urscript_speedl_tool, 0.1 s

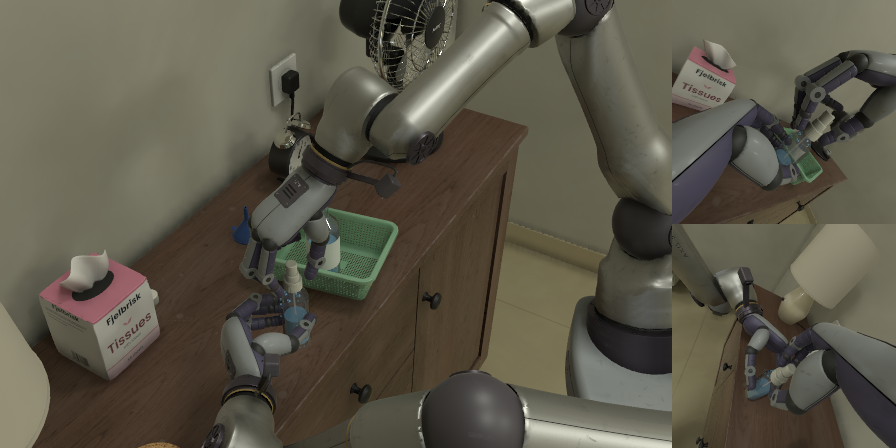R -71 724 775, 0 100 3, -86 1 -50, 35, tips 17 26 137, 25 77 138, 5 77 137, -11 30 88. L -73 784 772, 62 20 76, 77 5 -64, 31, tips 17 -26 137, 24 -73 138, 5 -74 138, -14 -73 134. Camera 933, -1 63 77, 100 2 0

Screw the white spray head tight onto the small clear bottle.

speedl(in_tool([0.004, -0.005, -0.007, 0.06, 0.04, -0.97]), a=5) # right
rq_move(171) # right
set_thumb([0.000, 0.000, 0.000]) # right
set_index([0.000, 0.000, 0.000]) # right
set_middle([0.000, 0.000, 0.000]) # right
set_ring([0.000, 0.000, 0.000]) # right
speedl(in_tool([0.000, 0.000, 0.000, 0.00, 0.00, 0.00]), a=5) # left
rq_move(216) # left
set_thumb([0.000, 0.000, 0.000]) # left
set_index([0.000, 0.000, 0.000]) # left
set_middle([0.000, 0.000, 0.000]) # left
set_ring([0.000, 0.000, 0.000]) # left
